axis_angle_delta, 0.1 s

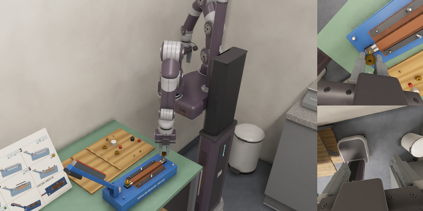R 303 -279 253, 0 0 -100, 0 -100 0, 94. L -80 399 121, 0 -1 -100, 76 66 0, 22. Base. Camera -810 1409 1127, 52 -68 -51, -77 -63 5

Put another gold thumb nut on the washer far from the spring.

right position: 0.0 0.0 0.0
left position: 0.0 0.0 -0.4; gripper: 1.8
base: 0.0 0.0 0.0
